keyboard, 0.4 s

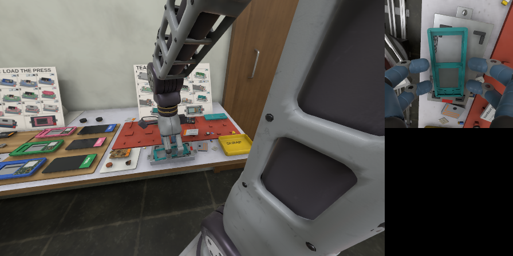R -78 329 349, -3 100 -1, -35 0 94, 51, tips 18 -33 133, 18 34 132, -18 33 132, -18 -33 133. Base. Head -41 34. Camera 368, 0 56 83, 100 0 0

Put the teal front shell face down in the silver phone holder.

> f8 i1
